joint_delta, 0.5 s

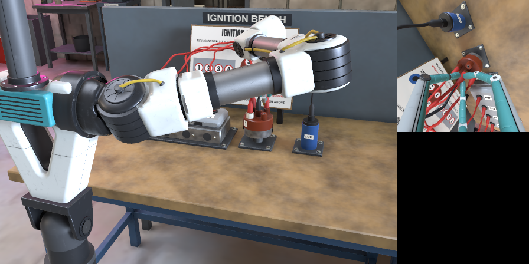R joints 121 67 -121 114 79 -55 -78, 668 -339 198, 52 12 -84, -56 80 -23, 11, tips 0 -14 197, 7 3 196, -12 7 198. Torso joints 365. Base. Camera -615 -610 699, 84 34 -43, 36 -93 -4

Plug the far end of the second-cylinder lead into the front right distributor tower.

R475492495491475528513489t499509497i503501501m509489495 B500500500
